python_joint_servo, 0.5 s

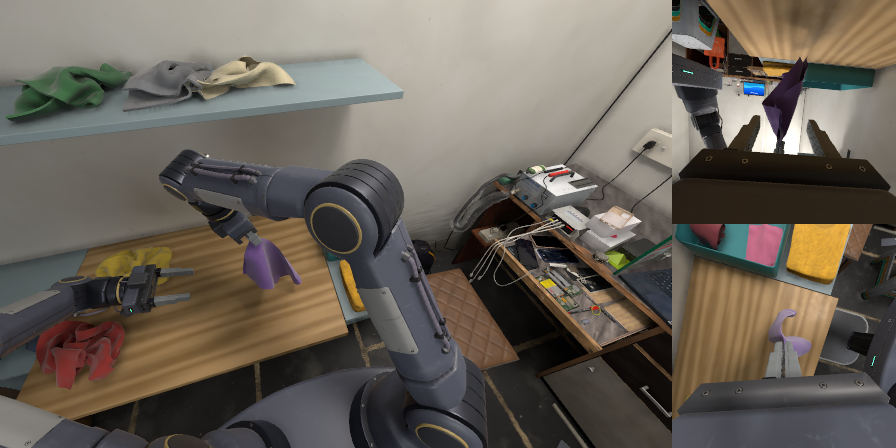R joints -47 50 -6 65 -25 87 -63, 472 64 1106, 9 -27 -96, -93 -36 1, 2. L joints 50 50 26 80 28 84 51, 469 267 992, 0 -97 -25, 100 0 0, 67. Torso joints 559. Base. Camera 50 -20 1572, 65 -19 -73, -28 -96 0
right.servo_j([-0.821, 0.869, -0.100, 1.139, -0.439, 1.513, -1.106])
right.gripper.move(0.002)
left.servo_j([0.881, 0.871, 0.450, 1.402, 0.480, 1.464, 0.897])
left.gripper.move(0.067)
torso.move(0.559)
base.move(0.000, 0.000, 0.000)

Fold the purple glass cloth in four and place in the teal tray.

right.servo_j([-0.836, 0.921, -0.159, 1.048, -0.369, 1.618, -0.842])
right.gripper.move(0.000)
left.servo_j([0.867, 0.864, 0.454, 1.436, 0.491, 1.428, 0.896])
left.gripper.move(0.070)
